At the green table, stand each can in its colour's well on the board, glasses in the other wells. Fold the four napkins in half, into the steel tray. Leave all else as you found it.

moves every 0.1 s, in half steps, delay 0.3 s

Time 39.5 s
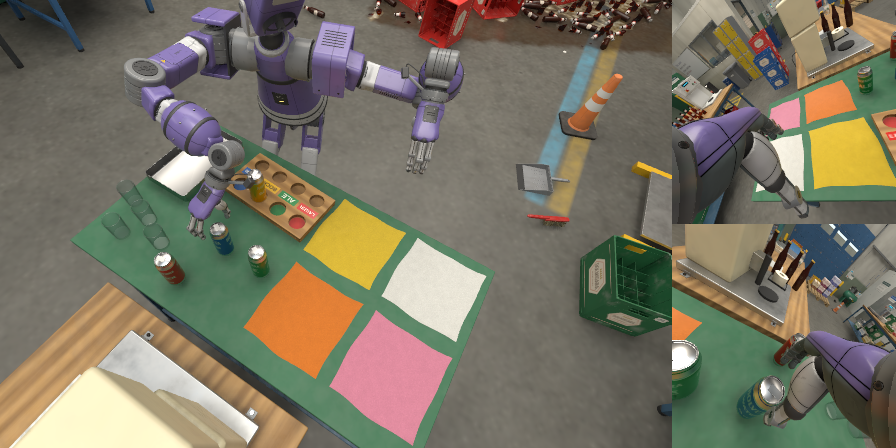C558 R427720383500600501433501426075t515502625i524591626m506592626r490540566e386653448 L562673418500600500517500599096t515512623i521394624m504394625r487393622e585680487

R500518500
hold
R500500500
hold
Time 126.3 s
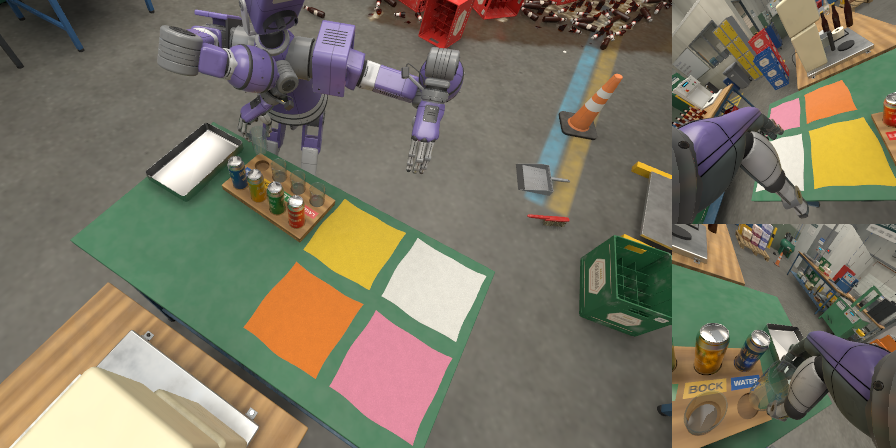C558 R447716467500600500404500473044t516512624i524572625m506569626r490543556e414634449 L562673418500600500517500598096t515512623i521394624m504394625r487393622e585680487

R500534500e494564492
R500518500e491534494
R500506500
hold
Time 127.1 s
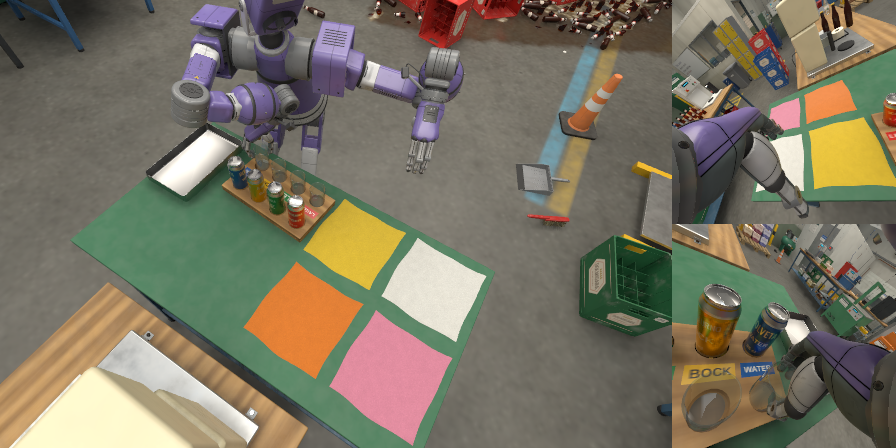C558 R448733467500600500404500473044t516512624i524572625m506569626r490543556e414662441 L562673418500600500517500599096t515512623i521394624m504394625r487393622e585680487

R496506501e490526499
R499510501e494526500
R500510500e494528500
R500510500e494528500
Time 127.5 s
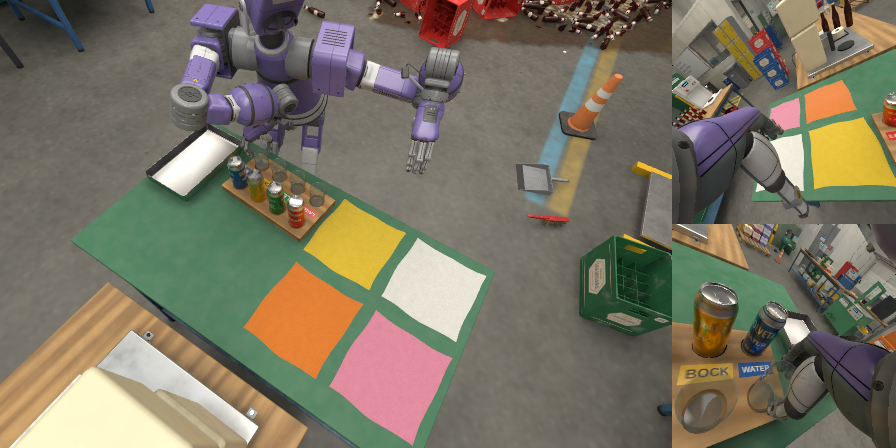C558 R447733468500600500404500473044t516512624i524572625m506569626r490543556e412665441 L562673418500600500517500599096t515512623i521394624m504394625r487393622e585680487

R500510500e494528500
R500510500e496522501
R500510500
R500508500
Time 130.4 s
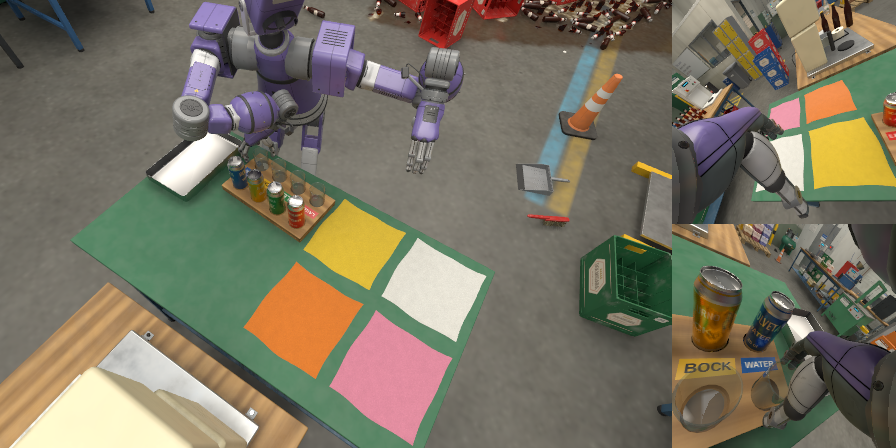C558 R447738468500600500404500473076t515500625i524591626m507590626r490541562e411675441 L562673418500600500517500598096t515512623i521394624m504394625r487393622e585680487

R500438500e501434499
R499422499e503398503
R500412500e501376513
R500412500e496368527 Le500498500
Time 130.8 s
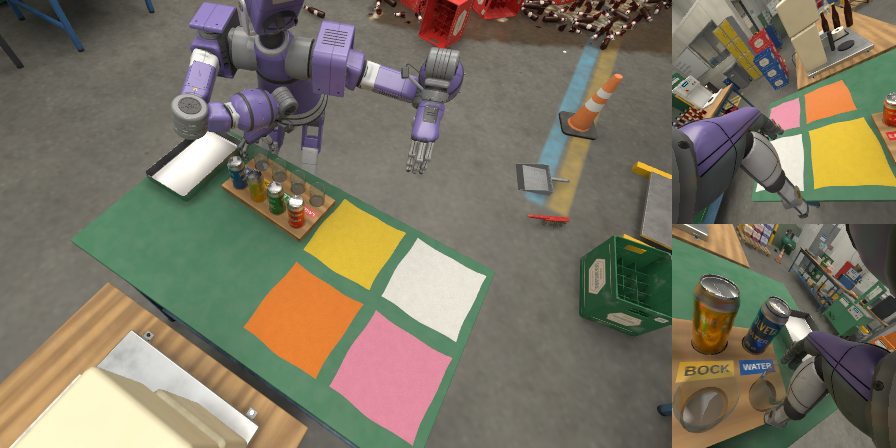C558 R447734468500600500404500473073t515503625i523591625m507591625r490540566e410672441 L562673418500600500517500599096t515512623i521394624m504394625r487393622e585680487

R496414490500498500500e485372538
R491420480500496500500e468390544
R484442465501486501500e459416544
R479466451501474501500e451448536
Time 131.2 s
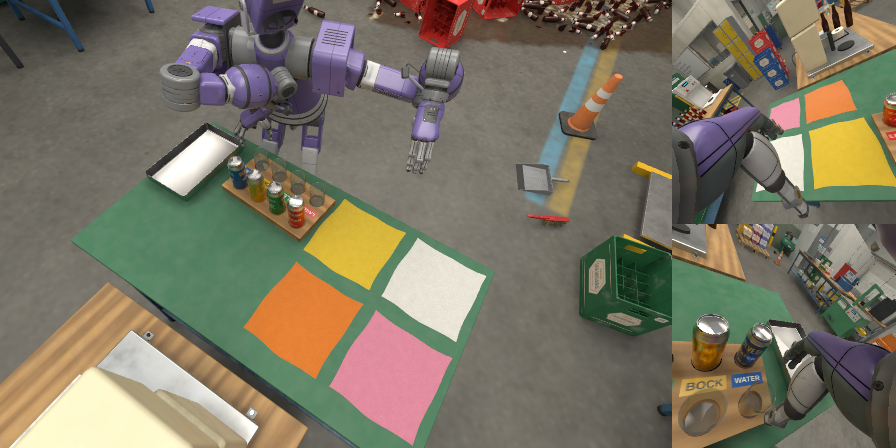C558 R446716468500600500404500473073t515503625i523591625m507591625r490540566e411647444 L562673418500600500517500598096t515512623i521394624m504394625r487393622e585680487

R477480444500468500500e446464531
R476488442500468500500e446478526
R474490441500466500500e441494520
R473492442500468500500
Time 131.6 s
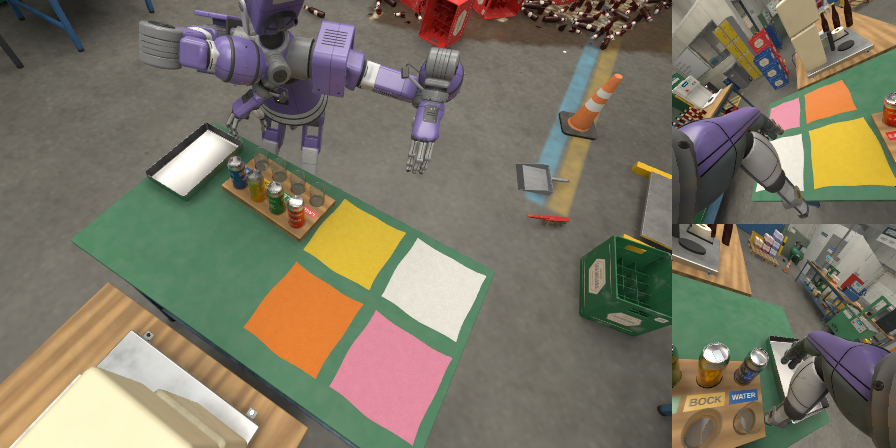C558 R443703461500600500407500463073t515503625i523591625m507591625r490540566e402628453 L562673418500600500517500598096t515512623i521394624m504394625r487393622e585680487

R473492439500468500500
R474492441499468499500
R476492442497468500500
R473490442499466501500
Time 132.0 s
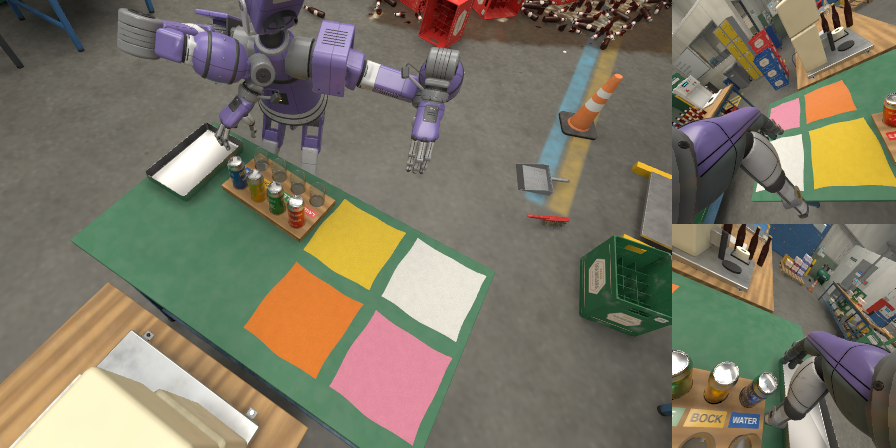C558 R438701448500600501419500441073t515503625i523591625m507591625r490540566e389627458 L562673418500600500517500598096t515512623i521394624m504394625r487393622e585680487

R474490444500468500500
R474490441500468500500
R474492441497468500500
R474490441497468500500
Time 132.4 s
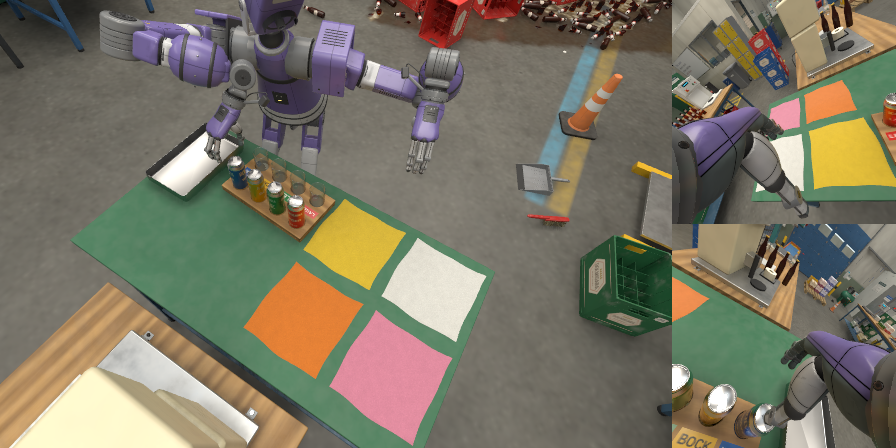C558 R432699435500600501436500423073t515503625i523591625m507591625r490540566e376631462 L562673418500600500517500598096t515512623i521394624m504394625r487393622e585680487

R473490442500466500500
R474492444500468500500
R476492448500472500500
R481492456499476499500
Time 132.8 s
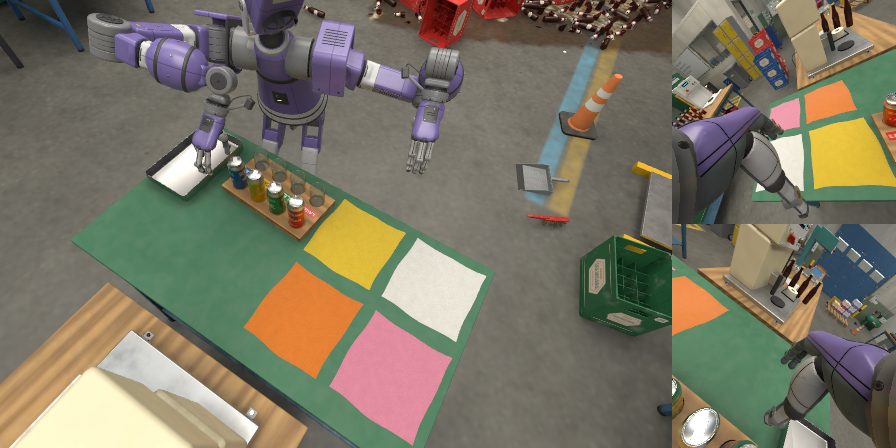C558 R426696422500600500456500410073t515503625i523591625m507591625r490540566e366636467 L562673418500600500517500598096t515512623i521394624m504394625r487393622e585680487

R487494468499482499500
R489496477499486501500
R494498489
R499500496
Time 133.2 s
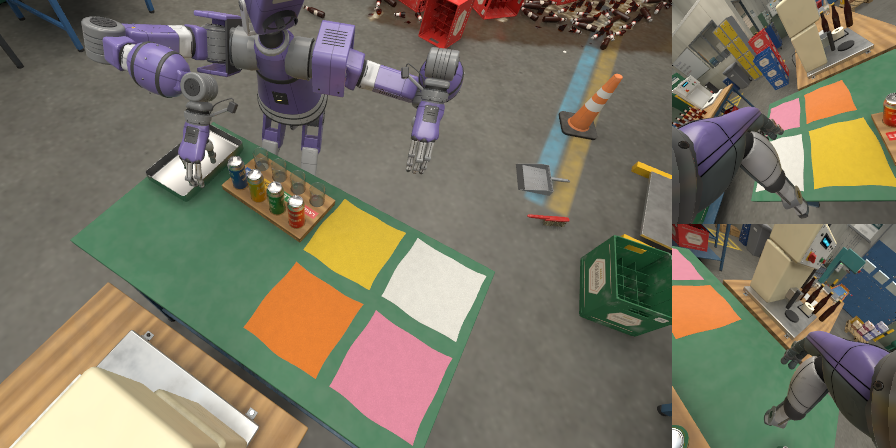C558 R421695411500600501477501403073t515503625i523591625m507591625r490540566e360640470 L562673418500600500517500598096t515512623i521394624m504394625r487393622e585680487

hold
hold
hold
hold
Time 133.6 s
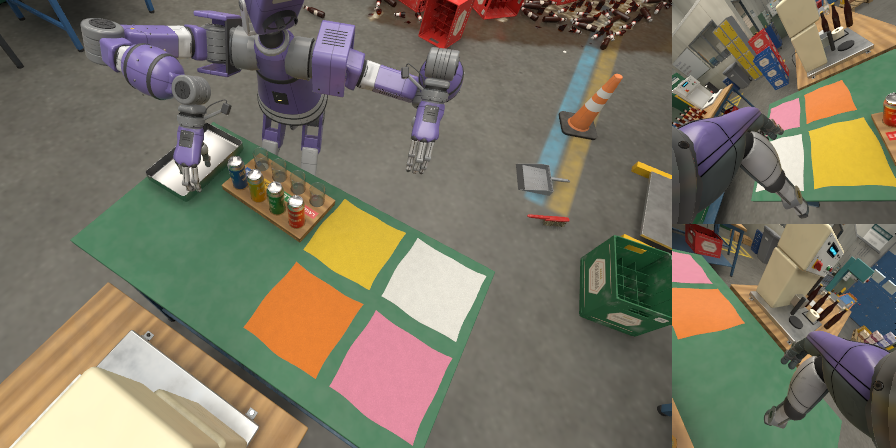C558 R420694408499600500483500402073t515503625i523591625m507591625r490540566e359642471 L562673418500600500517500599096t515512623i521394624m504394625r487393622e585680487

L497504497
L494508494500498503500
L491512492503498506500e497510492
L487514490503498506500e496514487
L484516487501496507500e494512486
L479520485503496508500e494516489
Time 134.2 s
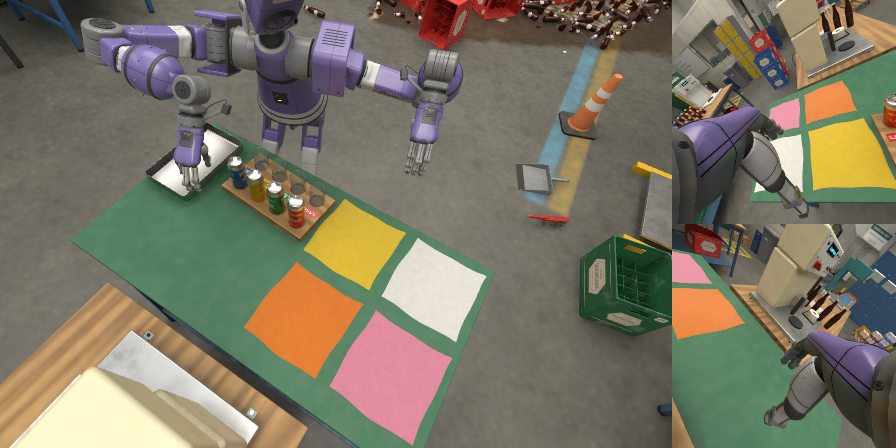C558 R420694408499600500483500402073t515503625i523591625m507591625r490540566e359642471 L561674417498600500516500599096t515512623i521394624m504394625r487393622e585680487

L473522482504496510500e493516484
L467524479503496511500e491518480
L460526475503498511500e489520475
L453526473503498511500e487520473
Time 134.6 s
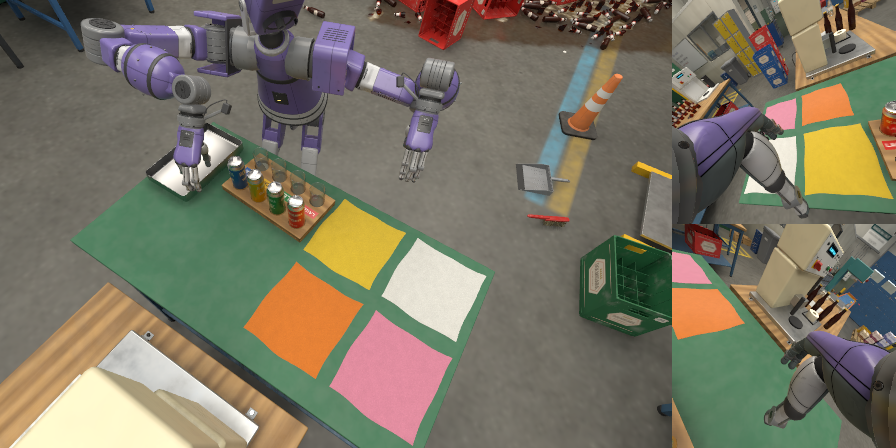C558 R420694408499600500483500402073t515503625i523591625m507591625r490540566e359642471 L557678415492600503514498599096t515512623i521394624m504394625r487393622e584683484

L446524472504498510500e484516468
L439524471504500510500e483516463
L432520469503502511500e480512458
L425518471504502510500e479512456
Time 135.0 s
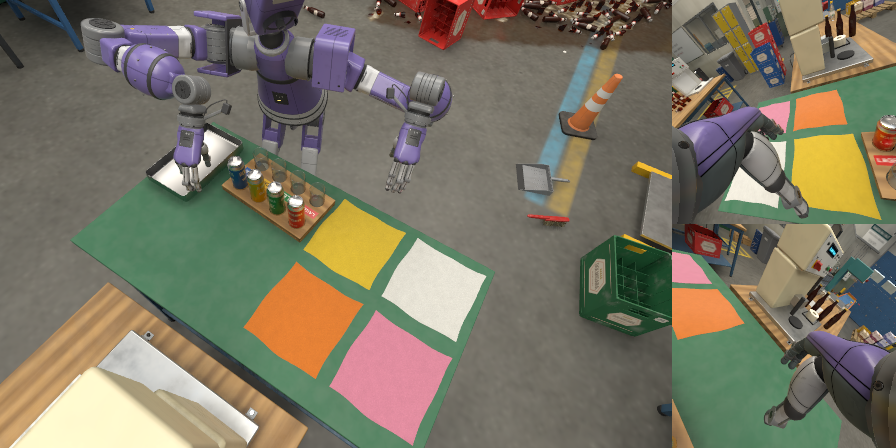C558 R420694408499600500483500402073t515503625i523591625m507591625r490540566e359642471 L548683409484599505512496599096t515512623i521394624m504394625r487393622e582686479

L421514472503502508500
L415512475503504506500
L412510478501504504500e474494452
L409508481500504503500e476486453
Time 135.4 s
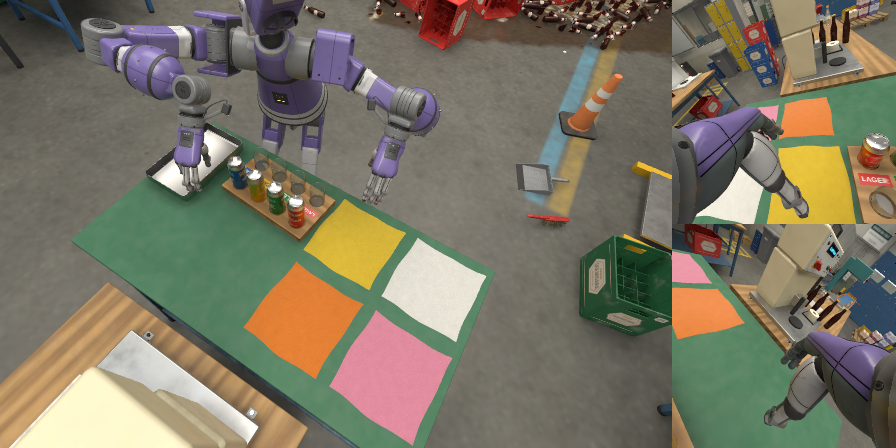C558 R420694408499600500483500402073t515503625i523591625m507591625r490540566e359642471 L532687403478597509514494599096t515512623i521394624m504394625r487393622e578689470

L412504486500504500500e474480455
L414502490500504497500e473476453
L417502493499506496500e474470458
L419502496497506494500e473468459
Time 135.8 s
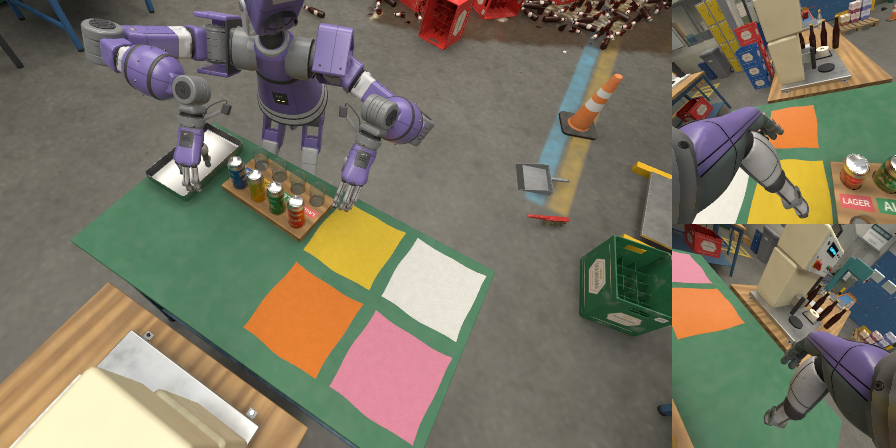C558 R420694408499600500483500402073t515503625i523591625m507591625r490540566e359642471 L513689399476596511517493598096t515512623i521394624m504394625r487393622e572688460

L428500499496504493500e474462463
L435502503496502493500e476460468
L445502502494500492500e477460472
L455504503496500490500e480458477
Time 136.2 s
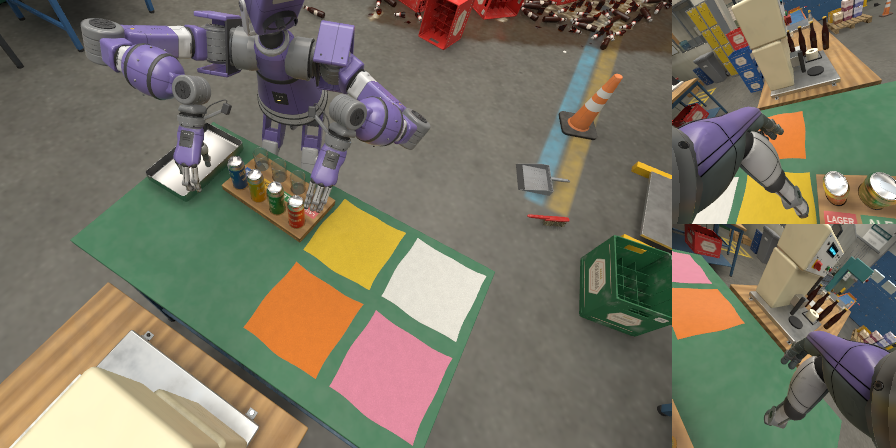C558 R420694408499600500483500402073t515503625i523591625m507591625r490540566e359642471 L495689397481598511520493598096t515512623i521394624m504394625r487393622e566682450

L460504503494500489500e480458480
L467504502493500490500e482460485
L473504502494500492500e484462487
L482504501494498492500e489464492
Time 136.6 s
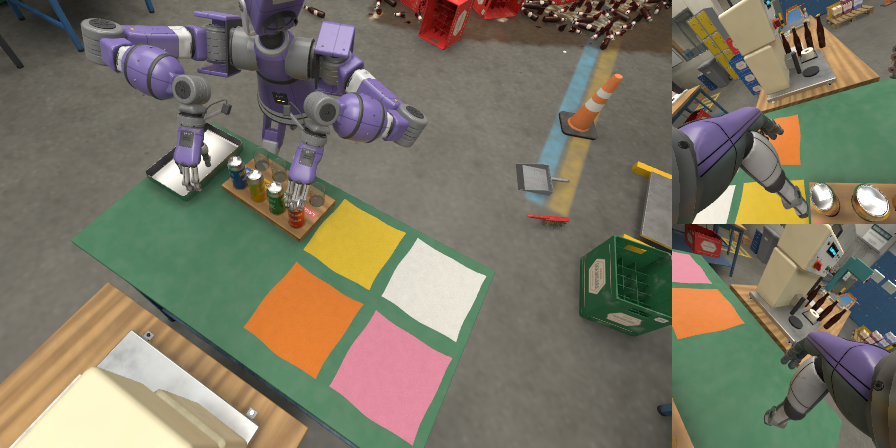C558 R420694408499600500483500402073t515503625i523591625m507591625r490540566e359642471 L484690398488599508520495598096t515512623i521394624m504394625r487393622e560673443

L487502501494498492500e487468493
L490502499496498493500e489472494
L493502499497498494500e494478497
L497502500497498494500e494486497
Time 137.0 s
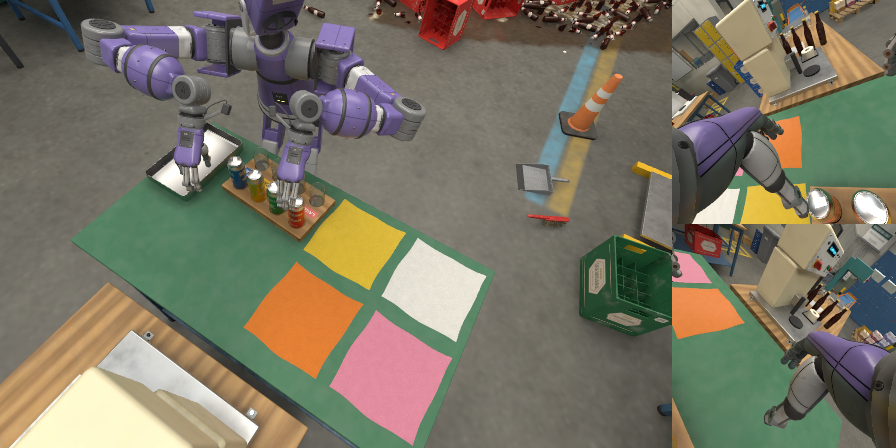C558 R420694408499600500483500402073t515503625i523591625m507591625r490540566e359642471 L479691398495600503519498598096t515512623i521394624m504394625r487393622e557664440

L497500500e496488499
hold
hold
hold
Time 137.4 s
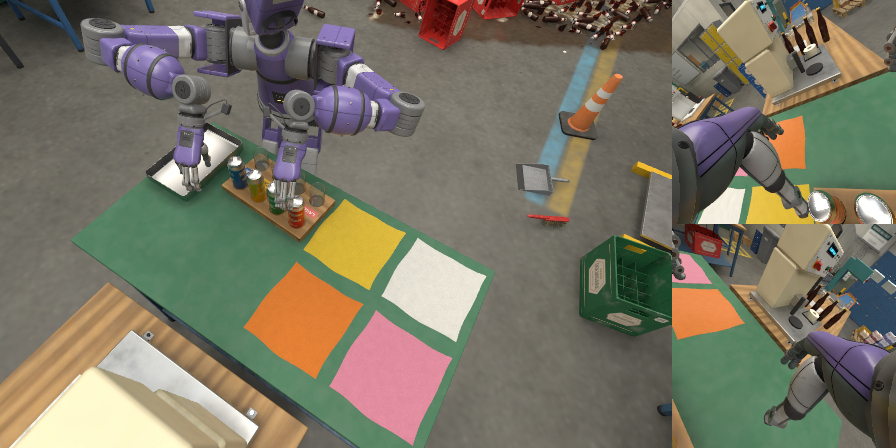C558 R420694408499600500483500402073t515503625i523591625m507591625r490540566e359642471 L478692398500600500517500598096t515512623i521394624m504394625r487393622e555659439

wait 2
Rt500497500i500503500m500502500r500499503
Rt500492500i499509500m499507501r500497519
Rt500488499i498512499m498512500r498519546
Rt500488499i498511499m498513500r496552552
Rr497566534
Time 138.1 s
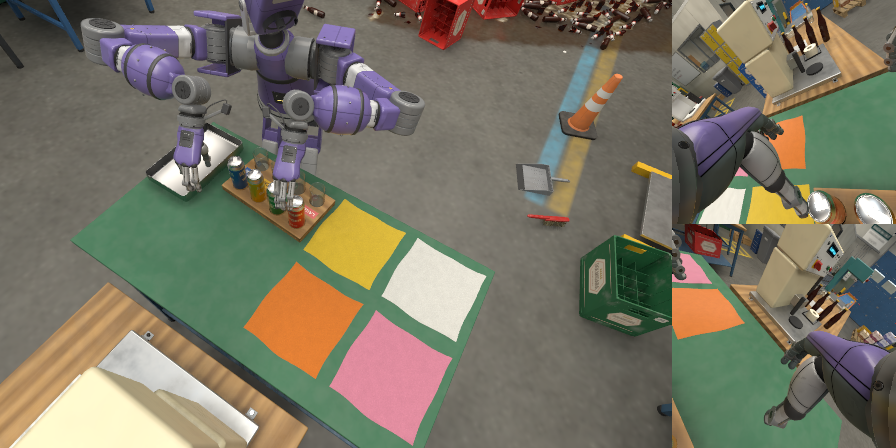C558 R420694408499600500483500402074t515502625i523591626m507591625r490540566e359642471 L478691398500600500517500598096t515512623i521394624m504394625r487393622e555658439

Rr499550510
Rr501520499
Rr501508499
hold
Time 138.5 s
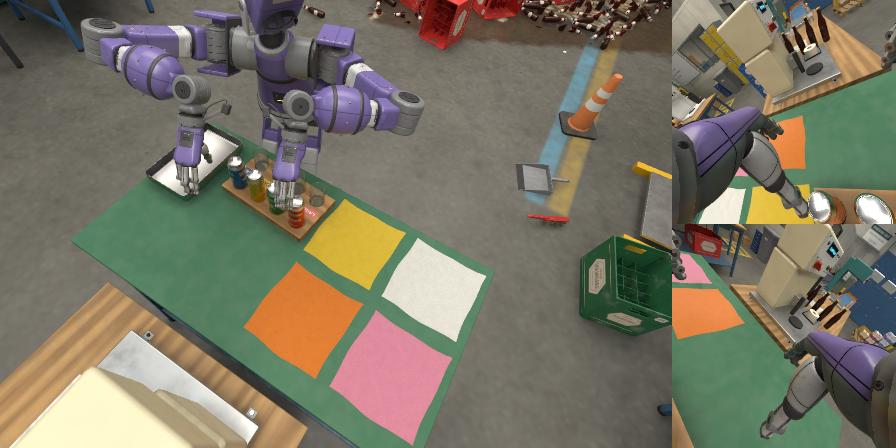C558 R420694408499600500483500402096t515489623i522605624m505605625r487583623e359642471 L478691398500600500517500598096t515512623i521394624m504394625r487393622e555658439

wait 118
B500501500
B499503499
B499506497
B499509496
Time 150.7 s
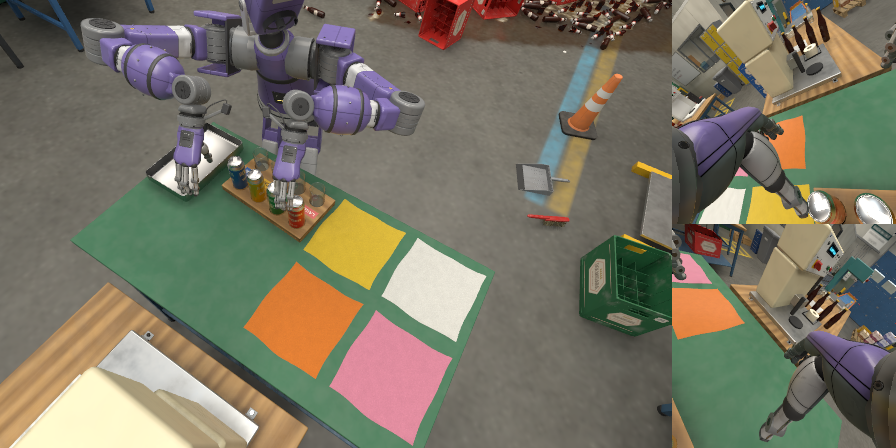C558 R420694408499600500483500402096t515488623i521606624m504606625r488607622e359642471 L478691398500600500517500598096t515512623i521394624m504394625r487393622e555658439

B498511495
B497514494
B497516493
B497518493
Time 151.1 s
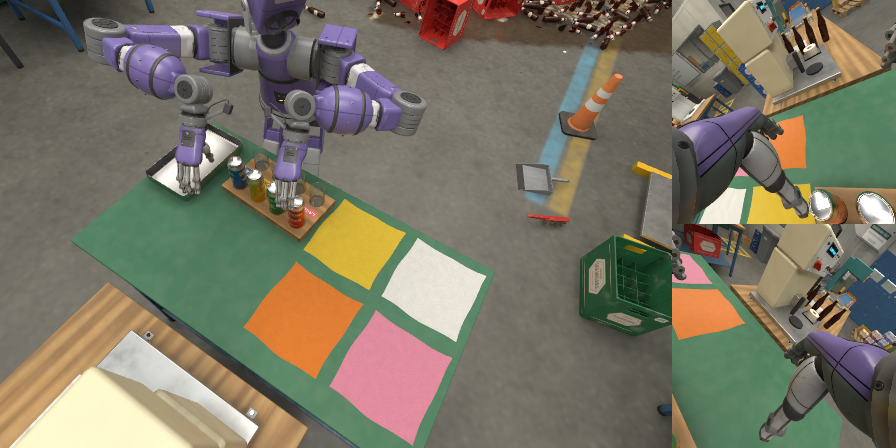C558 R421694408500600500482500402096t515488623i521606624m504606625r488607622e361642472 L479691398500600500518500598096t515512623i521394624m504394625r487393622e556658439

B497521492
B496524490
B495526489
B495527489
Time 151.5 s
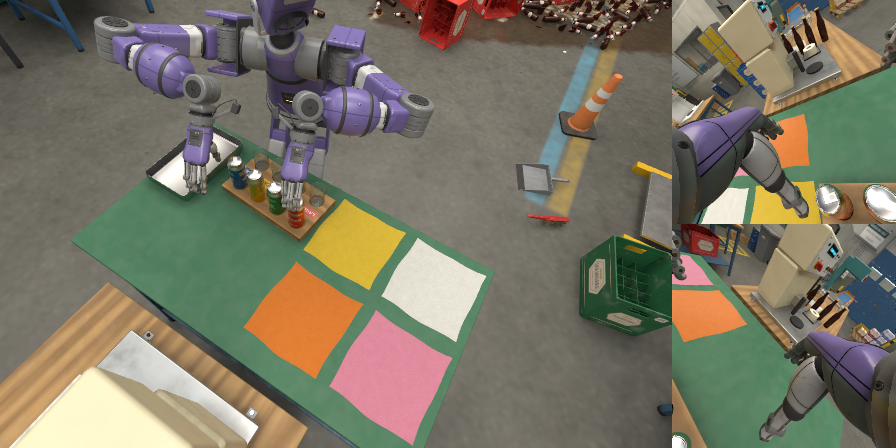C558 R426694409500600500480500402096t515488623i521606624m504606625r488607622e366642474 L483691397500600500520500598096t515512623i521394624m504394625r487393622e561658437

B495529488
B495530487
B495532486
B495534486
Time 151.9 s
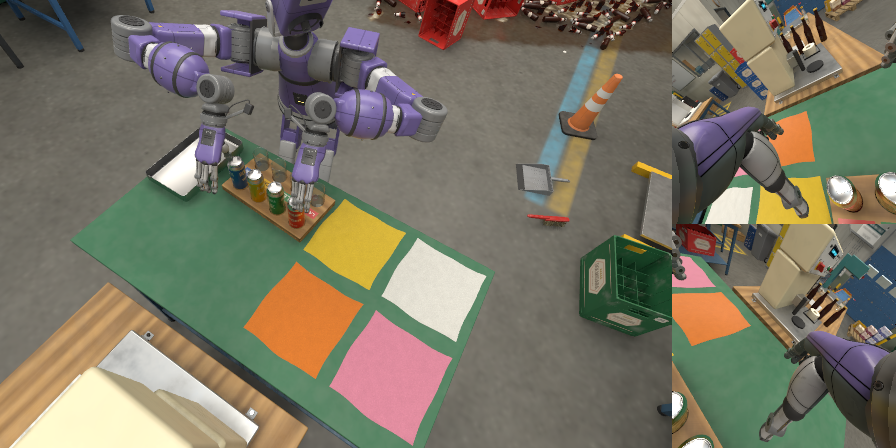C558 R433694410500600500477500403096t515488623i521606624m504606625r488607622e376642477 L491691397500600500523500597096t515512623i521394624m504394625r487393622e570658434

B494535486
B494536485
B494538484
B494539484
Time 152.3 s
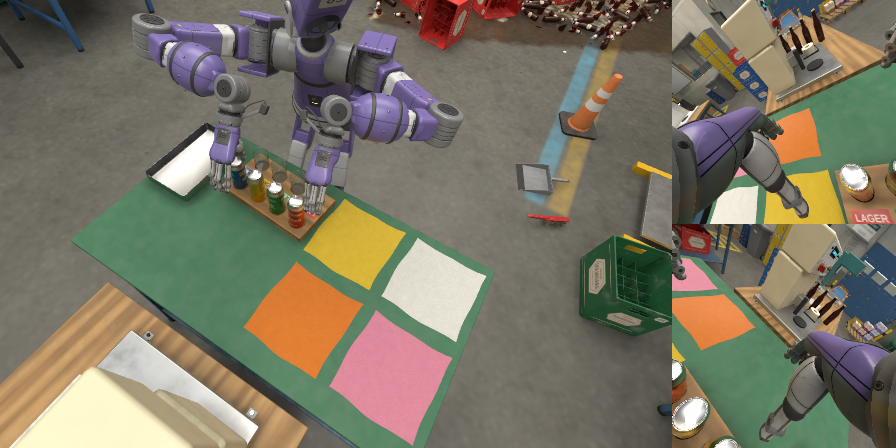C558 R443694411500600500473500404096t515488623i521606624m504606625r488607622e388642480 L499691396500600500527500596096t515512623i521394624m504394625r487393622e580658429

B493540484
B493540483
B493540483
B493540483
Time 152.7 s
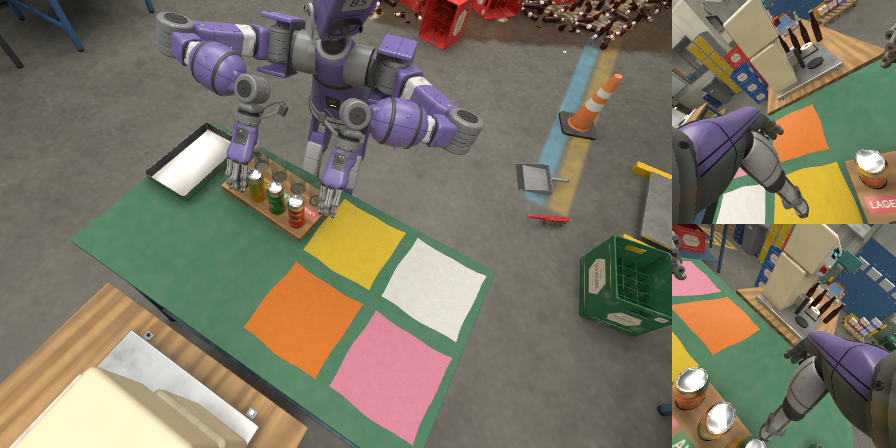C558 R454694412500600500468500405096t515488623i521606624m504606625r488607622e403642484 L510691394500600500532500595096t515512623i521394624m504394625r487393622e592658424

B494540483
B494540483
B494540484
B493540484
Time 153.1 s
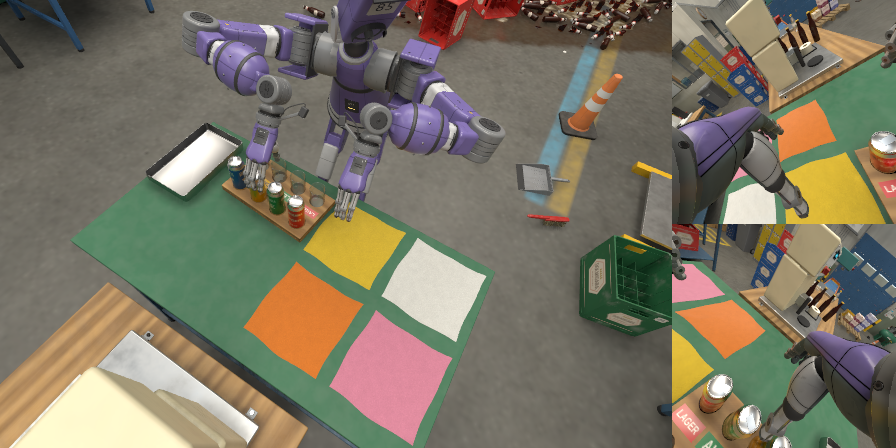C558 R466694413500600500464500407096t515488623i521606624m504606625r488607622e418642487 L521691391500600500536500593096t515512623i521394624m504394625r487393622e604658417

B493538484
B494537484
B494536485
B494536485
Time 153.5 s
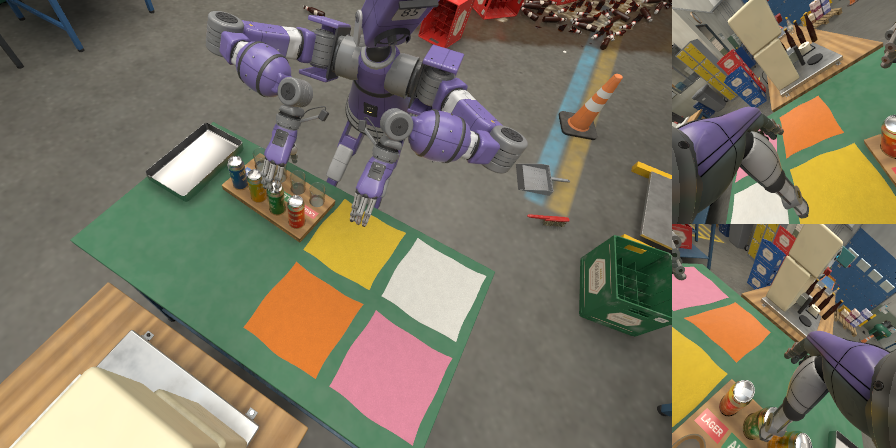C558 R478694412499600500459500409096t515488623i521606624m504606625r488607622e434642488 L532691388500600500541500591096t515512623i521394624m504394625r487393622e616658410

B494534486
B495533486
B495531487
B495530487
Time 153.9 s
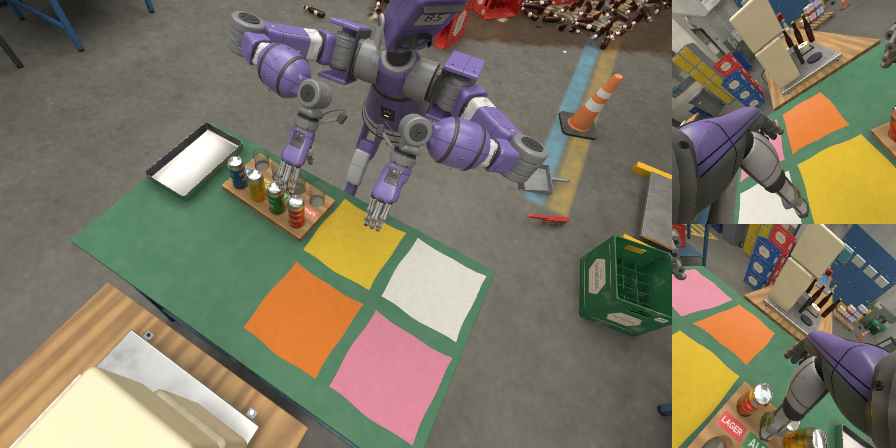C558 R489694411500600500455500411096t515488623i521606624m504606625r488607622e449642490 L541691385500600500545500589096t515512623i521394624m504394625r487393622e627658402

B495528488
B496525490
B496523491
B496522491
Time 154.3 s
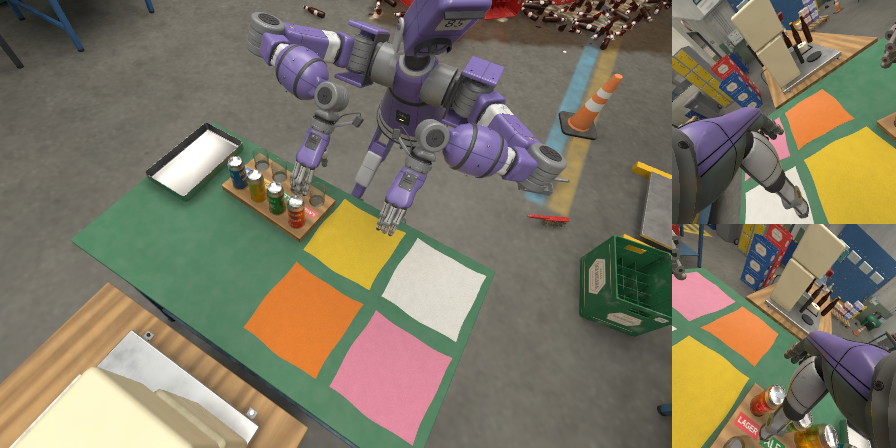C558 R498694410500600500451500413096t515488623i521606624m504606625r488607622e461642490 L549691382500600500549500587096t515512623i521394624m504394625r487393622e636658396

B497520492
B497517493
B497514494
B498512495
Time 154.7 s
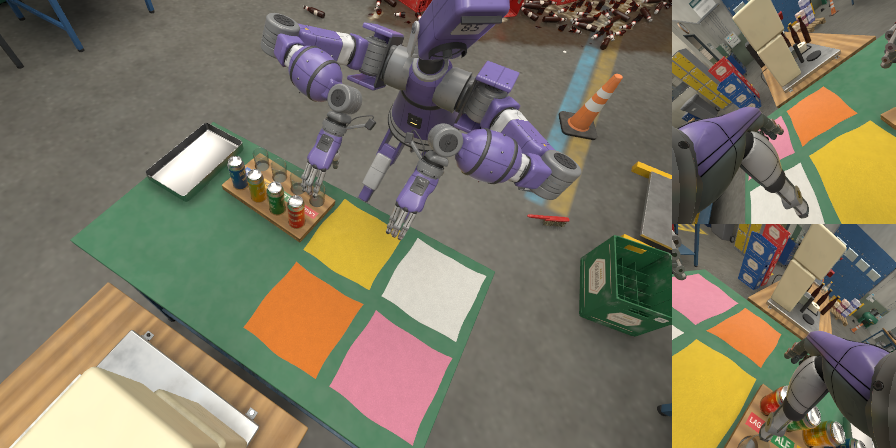C558 R505694409500600500449500414096t515488623i521606624m504606625r488607622e471642490 L555691379500600500551500586096t515512623i521394624m504394625r487393622e642658391

B499509496
B499507497
B499504498
hold
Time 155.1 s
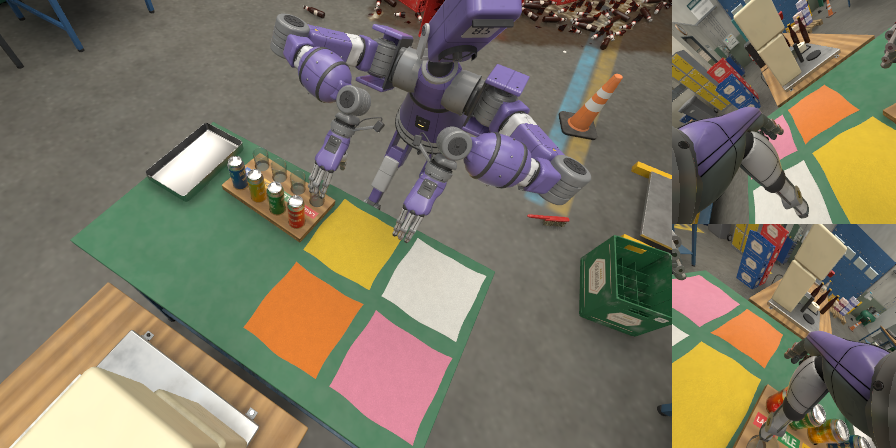C558 R509694409499600500447500415096t515488623i521606624m504606625r488607622e477642490 L559691378500600500553500585096t515512623i521394624m504394625r487393622e646658387

hold
hold
hold
hold
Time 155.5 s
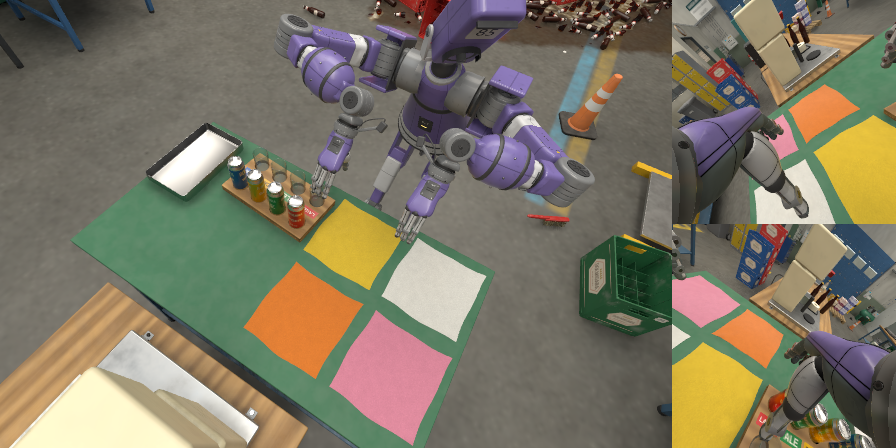C558 R511694408499600500446500416096t515488623i521606624m504606625r488607622e478642490 L561691377500600500554500584096t515512623i521394624m504394625r487393622e648658386

hold
hold
hold
hold
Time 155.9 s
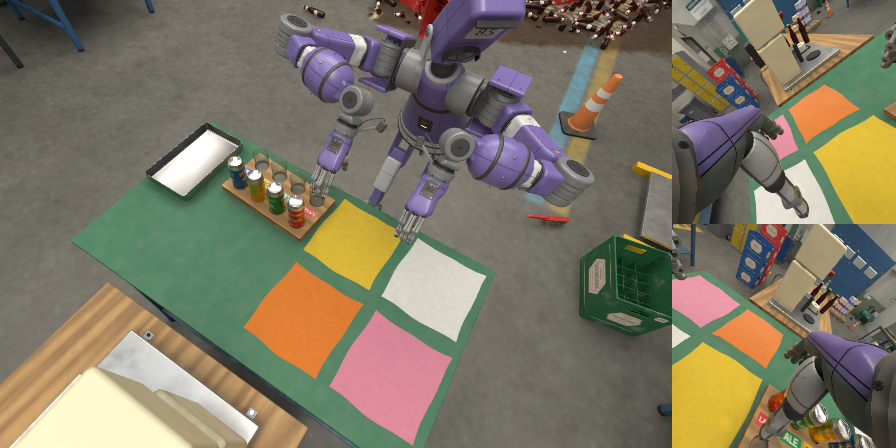C558 R511694408499600500446500416096t515488623i521606624m504606625r488607622e478642490 L561691377500600500554500584096t515512623i521394624m504394625r487393622e647658386

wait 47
R501514499t500512502i500491501m500495500r500494500 L494514503t500495501i500505501m500506500r500506500
R504528499t500517502i500485501m500489500r500489500 L490528507t500489501i500511501m500511500r500511500
R508546497t500517501i500486500m500488500r500489500 L484546510t500489501i500512501m500512500r500512500
R508554494t500512500i500489500m500488500r500489500 L479556513t500488500i500512500m500512500r500512500
R511562494t500511500i500488500m500488500r500489500 L477562514t500488500i500511500m500512500r500512500
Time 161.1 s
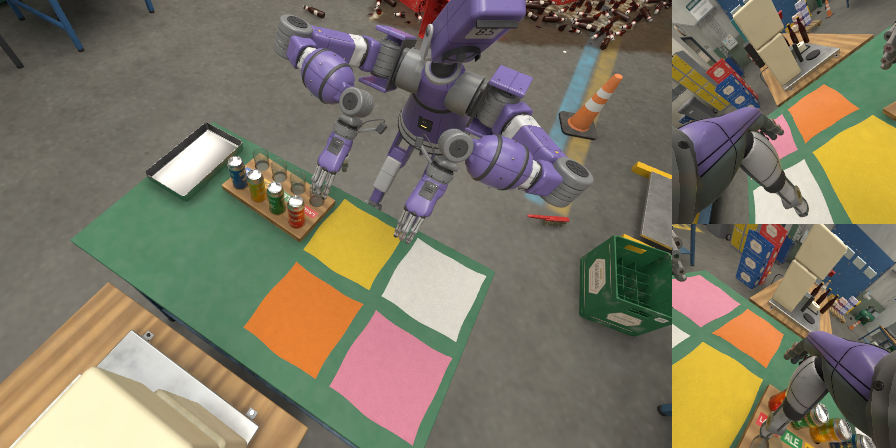C558 R511696408499600500446500416093t515493624i521600625m504603625r488604622e478642490 L560693377500600500554500584096t515509624i521398625m504397625r488397622e647659386

R510562496t500507500i500493500m499488500r500489500 L479560513t500488500i500511500m500512500r500512500
R507562496t500506500i500495500m499489500r500489500 L482564513t500493500i500506500m500507500r500507500e484524496
R506562497i500496500m500495500r500495500 L482564513t500490500i500504500m500502500r500505500
R506562497499500499500t500499500i500499500m501500500r500495500e501528484 L484564510t500499500m500502500r500502500
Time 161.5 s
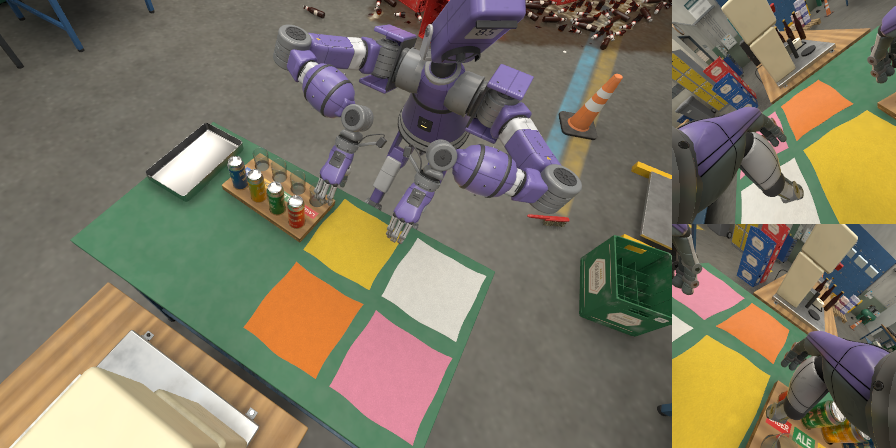C558 R513708407500600500446500416060t515511625i521583625m505587625r488589622e478647486 L555705380500600500554500584066t515494624i521413626m504413625r488412622e643664385

R506562497t500508499i500494499m500498499e501530484 L487566507t500497500i500504500m500504500r500504500
R503562497t500501500i500499500m500498500e503532483 L492566506t500490499i500507499m500505499
R503564500t500507500i500495500m500497500 L493568504t500499500i500502500m500502500r500502500
R501560501t500497500i500501500m500499500 L496566501t500492499i500505499m500503499
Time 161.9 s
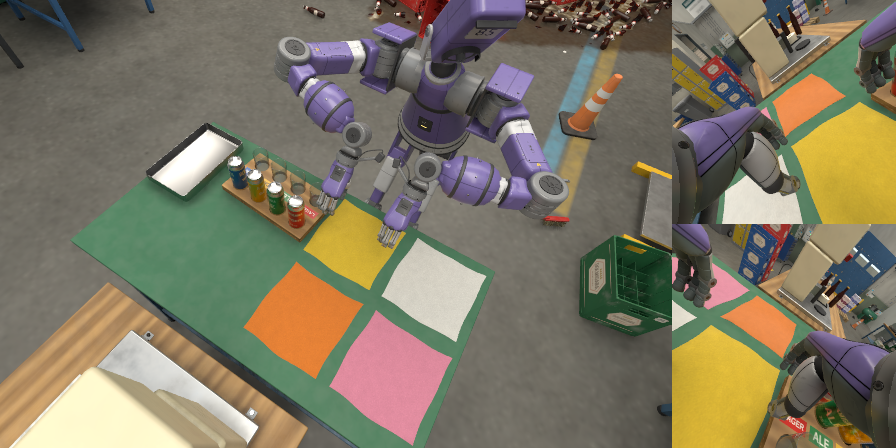C558 R514722406500600500446500416052t515514624i521579625m504581625r488580622e478654482 L552719383500600500554500584053t515486624i521419626m504418625r488419622e639670384

R500562500t500498500i500501500 L499568501t500504500i500498500m500500501
R500564500 L500568500e497528506
R500562500 L500566500e497526506
R500554500 L500556500e497526506
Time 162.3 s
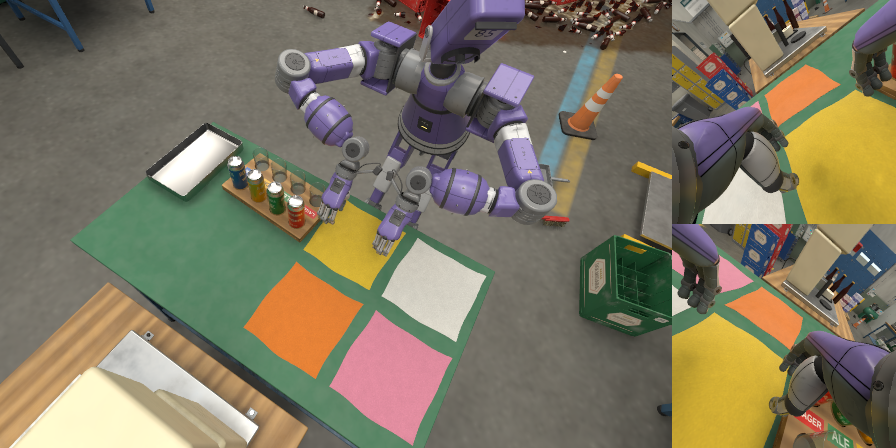C558 R515735406500600500446500416045t515518624i521576625m504578625r488579622e478661479 L550734383500600500554500584042t515480624i521424625m504422625r488421622e637678384

R499548501 L501550501e497526506
R500532500 L500536500e499518504
R500522500 L500526500
R501514501 L500514500
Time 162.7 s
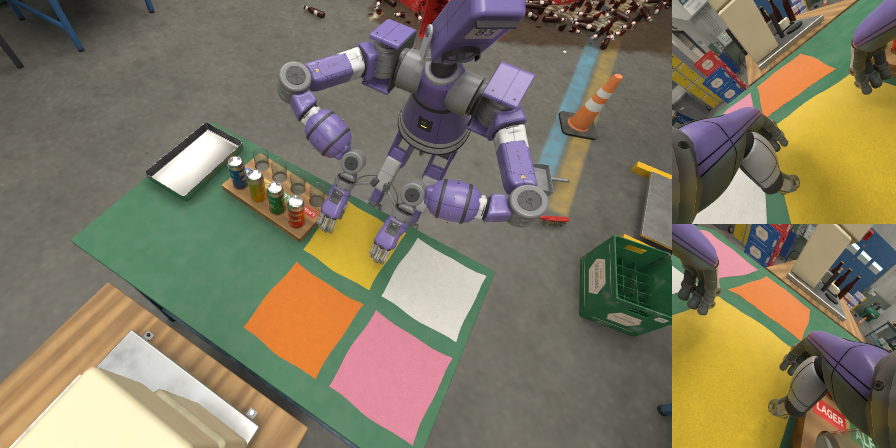C558 R515748406500600500446500416047t515516624i521578625m504578625r488579622e479669477 L551748383500600500553499585047t515484624i521422625m504421626r488421622e637684386

hold
R500500500
hold
hold
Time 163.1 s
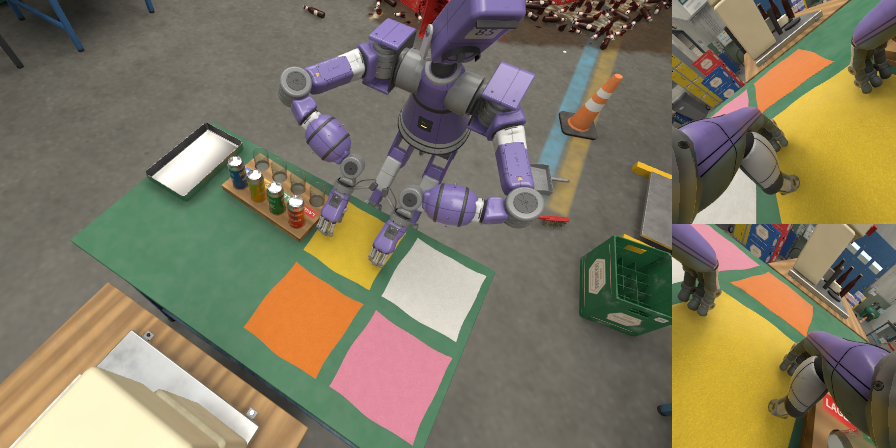C558 R515752406500600500446500416047t515516624i521578625m504578625r488579622e479672476 L551752383500600500554500584048t515484624i521422625m504421626r488421622e636688386

R500504500 L500504500
R500506500 L500506500
R500508500 L500508500
R500506500 L500506500
R500506500 L500506500
R500508500 L501508499
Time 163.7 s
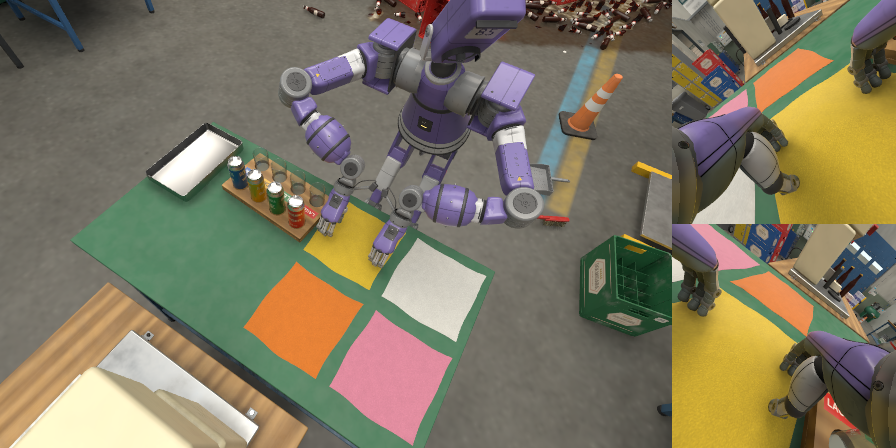C558 R515753406500600500446500416047t515516624i521578625m504578625r488579622e480672476 L551753383500600500554500584048t515484624i521422625m504421626r488421622e636688386

hold
hold
L500508500
R500506500m500501501
